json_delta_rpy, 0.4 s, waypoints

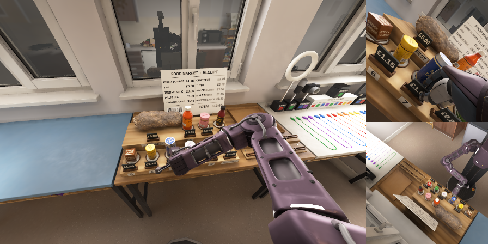R 473 -13 75, 12 0 -99, 99 6 12, 6, tips 13 30 106, 20 49 106, 5 49 106, -8 36 47, -18 35 43. Base. Head -8 40. Camera 135 -13 607, 75 -10 -65, -13 -99 0

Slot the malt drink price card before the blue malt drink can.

{"arm": {"position": {"x": -8.8, "y": 0.5, "z": 72.3}, "rotation": {"roll": 0.1, "pitch": -0.4, "yaw": 0.0}, "grip": 0.43, "thumb": {"thumb_x": -0.1, "thumb_y": -14.9, "thumb_z": -1.1}, "index": {"index_x": 0.1, "index_y": 14.0, "index_z": -0.6}, "middle": {"middle_x": 0.1, "middle_y": 14.9, "middle_z": -1.2}, "ring": {"ring_x": 0.0, "ring_y": -1.3, "ring_z": 5.0}, "little": {"little_x": 0.9, "little_y": -2.8, "little_z": 5.4}}, "base": {"forward": 0.0, "left": -0.1, "turn_left": 0.0}}
